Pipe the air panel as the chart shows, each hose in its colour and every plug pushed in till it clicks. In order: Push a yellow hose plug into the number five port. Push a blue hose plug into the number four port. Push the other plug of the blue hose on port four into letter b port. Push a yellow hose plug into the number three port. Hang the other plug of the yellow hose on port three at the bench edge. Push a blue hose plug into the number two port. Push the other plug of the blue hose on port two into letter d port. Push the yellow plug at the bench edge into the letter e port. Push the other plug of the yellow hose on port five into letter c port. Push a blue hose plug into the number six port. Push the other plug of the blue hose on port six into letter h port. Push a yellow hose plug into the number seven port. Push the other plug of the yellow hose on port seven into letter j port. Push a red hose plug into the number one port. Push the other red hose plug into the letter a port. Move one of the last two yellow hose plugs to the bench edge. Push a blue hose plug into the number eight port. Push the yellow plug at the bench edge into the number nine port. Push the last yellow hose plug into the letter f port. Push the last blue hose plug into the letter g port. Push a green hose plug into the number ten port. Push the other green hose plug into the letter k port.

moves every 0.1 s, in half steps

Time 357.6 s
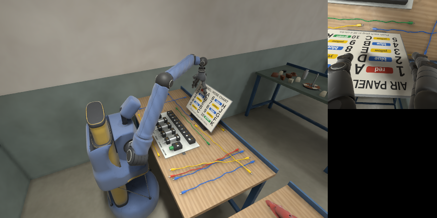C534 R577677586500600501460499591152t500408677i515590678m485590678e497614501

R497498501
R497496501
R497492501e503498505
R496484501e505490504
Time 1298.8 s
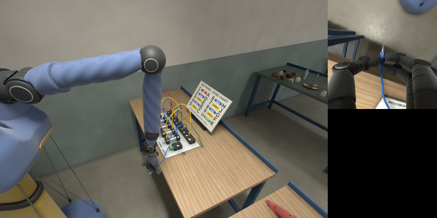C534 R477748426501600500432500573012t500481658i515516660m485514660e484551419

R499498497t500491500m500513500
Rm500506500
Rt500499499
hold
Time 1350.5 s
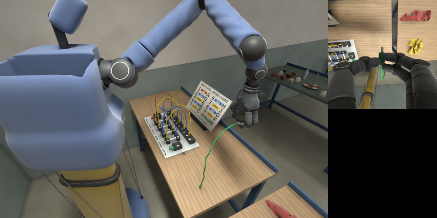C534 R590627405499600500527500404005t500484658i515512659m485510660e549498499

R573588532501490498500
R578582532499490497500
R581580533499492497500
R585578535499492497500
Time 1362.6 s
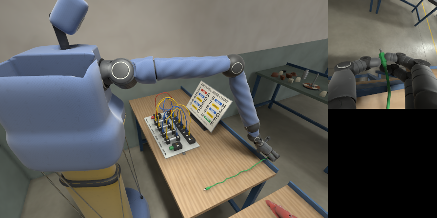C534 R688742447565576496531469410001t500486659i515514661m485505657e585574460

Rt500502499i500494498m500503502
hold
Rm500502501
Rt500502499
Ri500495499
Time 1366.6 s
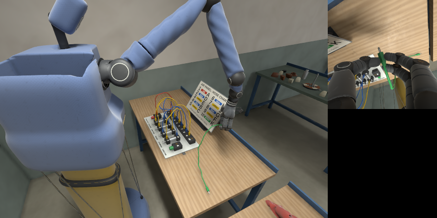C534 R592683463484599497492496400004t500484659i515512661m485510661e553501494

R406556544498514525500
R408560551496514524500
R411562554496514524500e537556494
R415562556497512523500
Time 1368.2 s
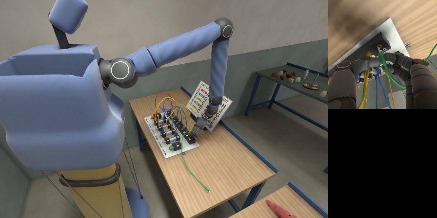C534 R550723490450587498475484404003t500485659i515511660m485510661e573535488

hold
hold
hold
hold
R499498497
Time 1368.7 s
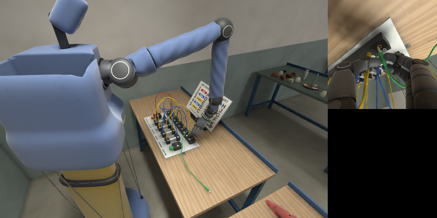C534 R551723490451587498475484404003t500485659i515511660m485510661e573535488

hold
hold
hold
R497502501492500520500
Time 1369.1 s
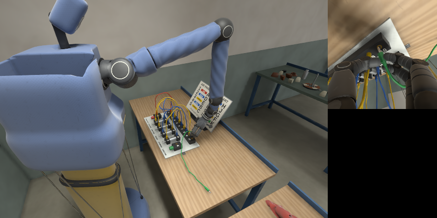C534 R551724490451587498475484404003t500485659i515511660m485510661e573536488

R498506504481500542500
R500512504476500553500
R501512503478500549500
R499504502487500531500e524582469
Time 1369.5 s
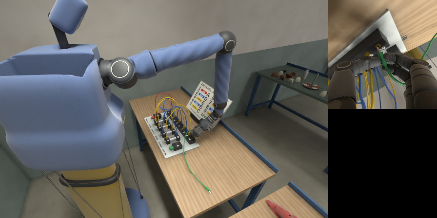C534 R550725491426566487484464408003t500485659i515511660m485510661e579553482

R497496501495500513500
hold
hold
hold
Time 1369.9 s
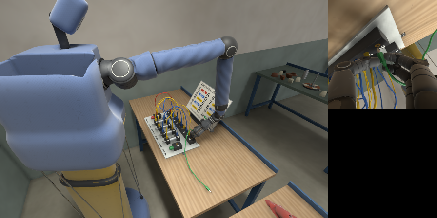C534 R550725491422561485486461409004t500485659i515512661m485510661e580556480

hold
R502500496
hold
hold
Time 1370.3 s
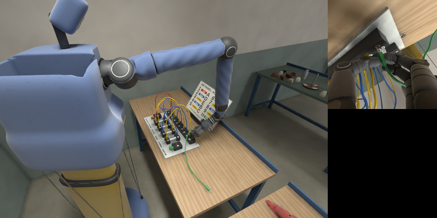C534 R551726491422561485486461409004t500485659i515512661m485510661e580557480

hold
hold
hold
hold
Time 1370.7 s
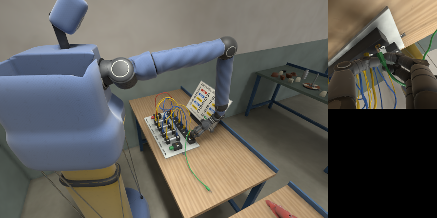C534 R550725491422561485486461409004t500485659i515512661m485510661e580556480

hold
hold
R496496498
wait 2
R497496497
hold
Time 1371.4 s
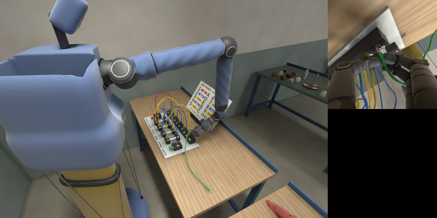C534 R550725491422561485486461409004t500485659i515512661m485510661e580556480

hold
hold
hold
hold
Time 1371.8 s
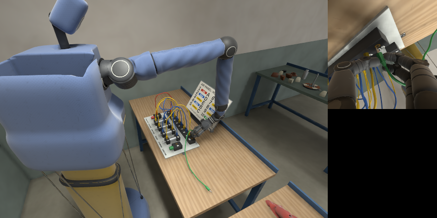C534 R550725491422561485486461409004t500485659i515512661m485510661e580556480

hold
hold
hold
hold
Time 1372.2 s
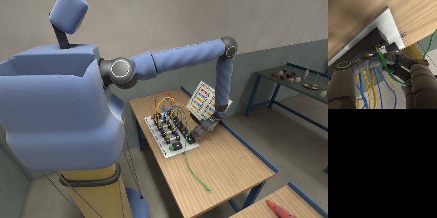C534 R550725491422561485486461409004t500485659i515512661m485510661e580556480

hold
R500500496492500503500
R499502493486500507500
R496504494
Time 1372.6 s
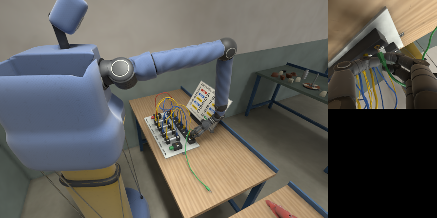C534 R550726491421559482487456411005t500484659i515513661m485510661e580559481

R493504497
R491502496
R491502496
R494502498
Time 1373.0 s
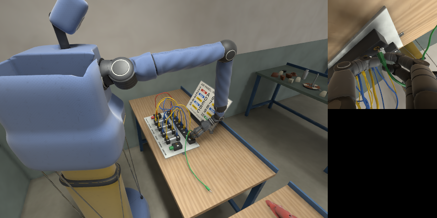C534 R549727490420558482487455412004t500484659i515513661m485510661e581561481

R499502497
R501502498
hold
hold
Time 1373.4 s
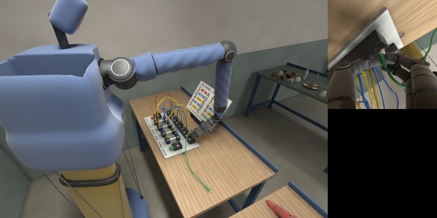C534 R549728491420558482487455412004t500485659i515513661m485510660e581562481

hold
hold
hold
hold
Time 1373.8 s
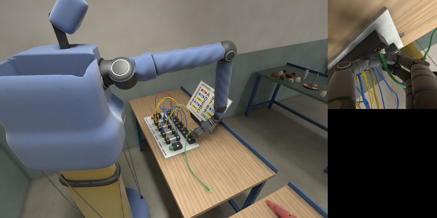C534 R549728491421558482487455412004t500485659i515513661m485510660e581562481

R499492497
R498490499
R498488499
R497490497
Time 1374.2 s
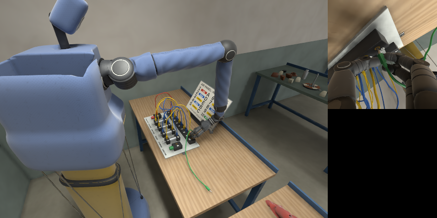C534 R549727491421558482487455412004t500485659i515513661m485510660e581561481

hold
hold
hold
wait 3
R501498498
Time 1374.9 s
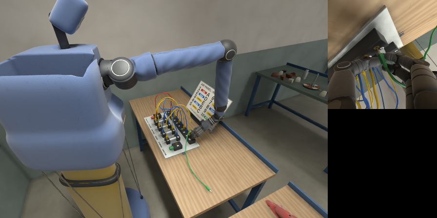C534 R549727491421558482487455412004t500485659i515513661m485510660e581560481

R503500499
R500502500
R494502498
R491502496
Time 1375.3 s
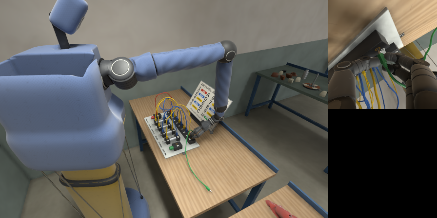C534 R550728491420558482487455412004t500485659i515513661m485510660e581561481

R492502499501500498500
R496502500
R498502499
R499502497
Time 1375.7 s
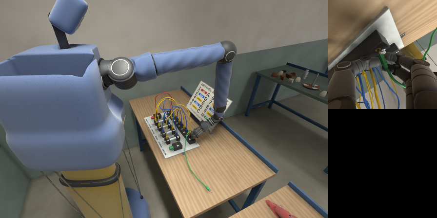C534 R549729491421558482487455412004t500485659i515513661m485510660e581562481

hold
hold
hold
hold
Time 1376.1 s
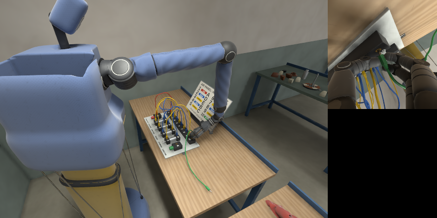C534 R549729491421558482487455412004t500485659i515513661m485510660e581562481

hold
hold
R498494499
R498490499
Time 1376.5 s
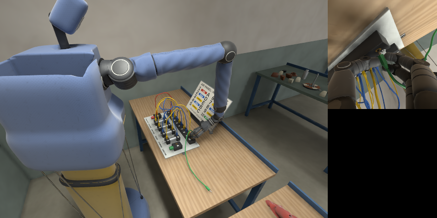C534 R549729491421558482487455412004t500485659i515513661m485510660e581562481

R498488499
R497488497
R497492497
hold
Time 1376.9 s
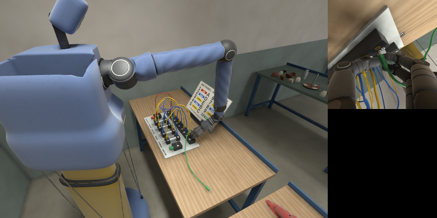C534 R549728491421559482487455412004t500485659i515513661m485510660e581561481

hold
hold
hold
hold
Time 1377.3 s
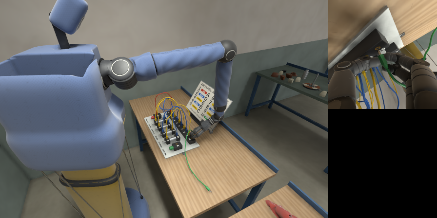C534 R549728491421558482487455412004t500485659i515513661m485510660e581561481

hold
hold
hold
hold
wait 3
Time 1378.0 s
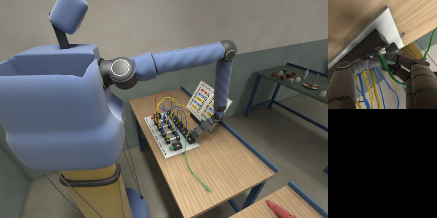C534 R549728491421558482487455412004t500485659i515513661m485510660e581561481

hold
hold
R500498496497500501500
R502500496497500503500
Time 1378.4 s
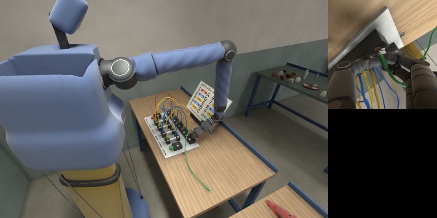C534 R549728491421558481487454412004t500485659i515513661m485510660e581561481

R499502497497500503500
R494502498
R493502497
R492502499
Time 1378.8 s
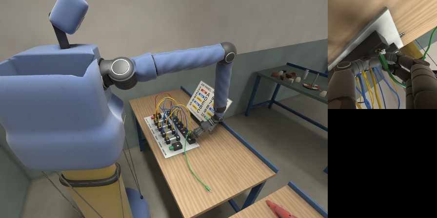C534 R549729491420557481488453413004t500485659i515513661m485510660e581563481

R494502498
R497504497
hold
hold
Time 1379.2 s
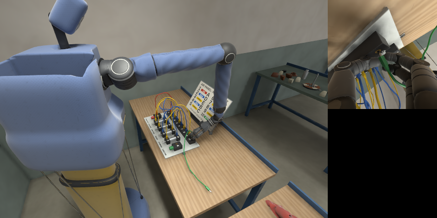C534 R548730491420557481488453413004t500485659i515513661m485510661e581564481

hold
hold
hold
hold
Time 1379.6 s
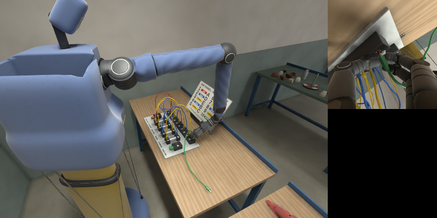C534 R549730491420557481488453413004t500485659i515513661m485510661e581564481

R498494499
R498490499
R498488499
R497488497
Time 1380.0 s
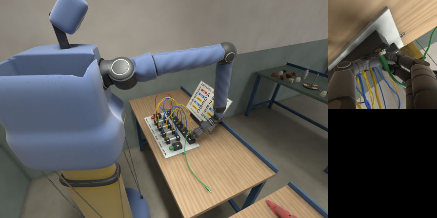C534 R549729491420557481488453413004t500485659i515513661m485510661e581563481

hold
hold
hold
hold
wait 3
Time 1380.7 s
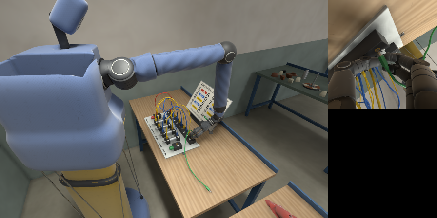C534 R549729491420557481488453413004t500485659i515513661m485510661e581563481

R501498498498500499500
R504500500496500500500
R501502498
R495502496498500499500
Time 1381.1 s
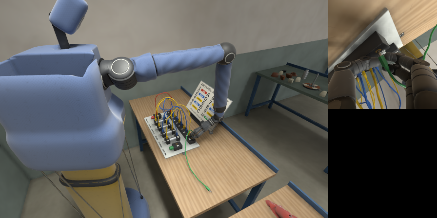C534 R549729491420556480488451414004t500485659i515513661m485510661e581564482

R491502496
R492502499
R496502498
R497504497
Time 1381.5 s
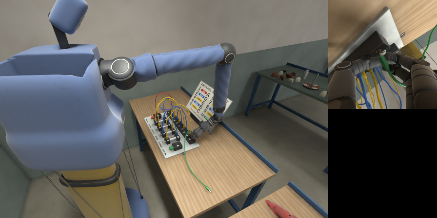C534 R549730491420557480488452413004t500486658i515514661m485511661e581565482

hold
hold
hold
hold
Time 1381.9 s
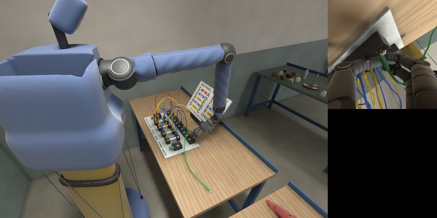C534 R549730491420557480487452413003t500487658i515514662m485511661e581565482

hold
R499496497
R498490499
R498488499
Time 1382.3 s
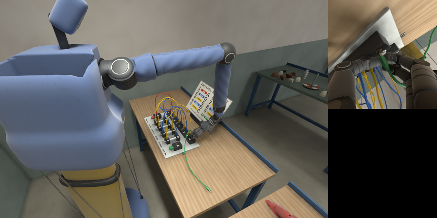C534 R549730492420557480488452413004t500485659i515514662m485510661e581564482

R496488498
R496490498
hold
hold
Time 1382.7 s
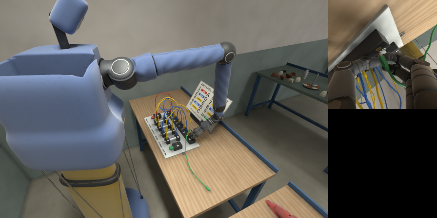C534 R549729492420556479488451414004t500485659i515513662m485510661e581563482

hold
R500480496
R502464494501500498500
R508446490502498494500e489450515
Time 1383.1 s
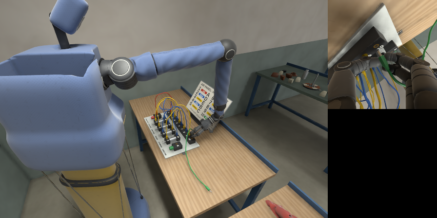C534 R549725491421557480487452413004t500485659i515513662m485510661e580560482

R513434484505498493500e484434517
R526424474506496490500
R538422464507496488500
R550422456508494486500
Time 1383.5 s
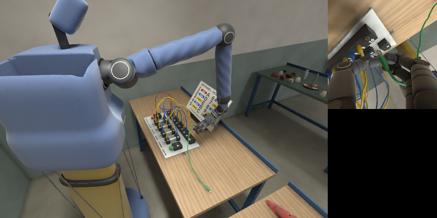C534 R555712487426564480486456411004t500485659i515513662m485510661e575541486

R557426450509494484500
R562432448509494482500
R566436449510494480500
R566440449510492480500
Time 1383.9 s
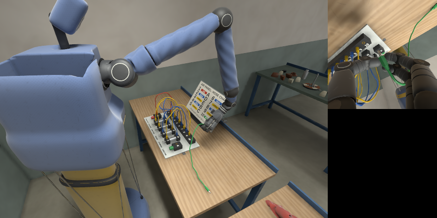C534 R570697476437576483484466407004t500485659i515513662m485510661e569524486

R569444448511492479500
R572448450512490477500
R573448452510490476500
R574450457510490476500
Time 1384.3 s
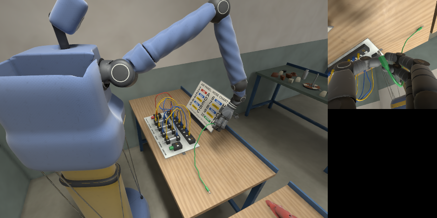C534 R586686466452586486486476404004t500485659i515513662m485510661e563512486

R577452460511490474500e485472500
R583456467511490474500
R585462476509490473500
R589472482509488471500
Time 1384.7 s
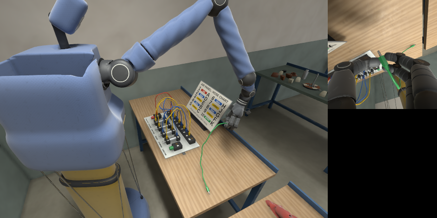C534 R604679460469595490489486402004t500485659i515513662m485510661e559504485

R592482486509488471500
R592492486508488471500
R591502483508488471500
R593510479508488471500
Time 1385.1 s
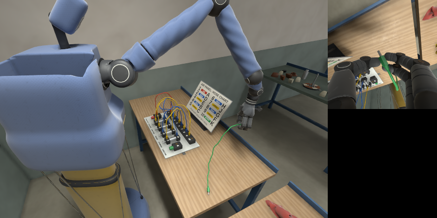C534 R622678458487599493495492400004t500485659i515513662m485510661e560504484

R589516478508488469500
R588520475507488468500e529544486
R586524475506488470500e534552486
R588528475506488470500
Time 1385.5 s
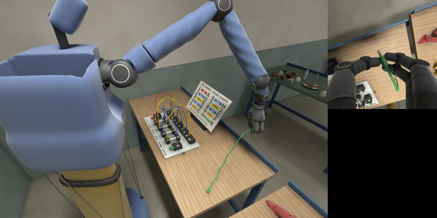C534 R644683453509600498503498400004t500485659i515513662m485510661e564510481

R586534475506488470500
R583540476503488471500
R581546477503490471500
R577554480503490471500
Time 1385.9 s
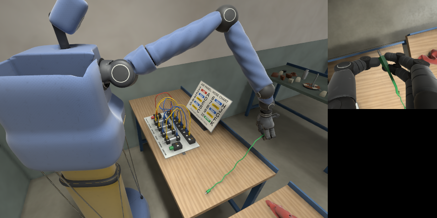C534 R663692449528596502511499401004t500485659i515513662m485510661e571521476

R574560483503490471500
R569568489502490473500
R563574493502492475500
R558582496502492475500
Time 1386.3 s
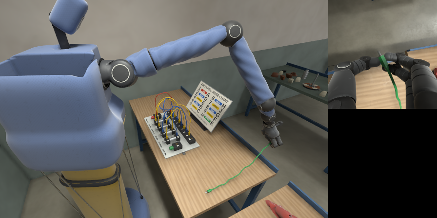C534 R678706447544590506517498402004t500485659i515513662m485510661e578537470

R552586500502492475500
R544592503501494477500
R538594507500494478500
R531586508500496483500
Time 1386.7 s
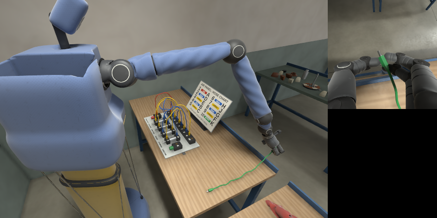C534 R688725448556583509522495403004t500485659i515513662m485510661e584556462

R522572509501496487500
R514554508501498492500
R507538503
R503520503
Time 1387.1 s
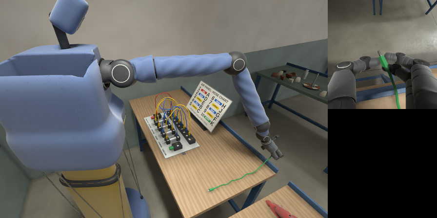C534 R692736449559580510523495403004t500485659i515513662m485510661e585569457

R499506502
hold
hold
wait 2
Rt500501500i500498500
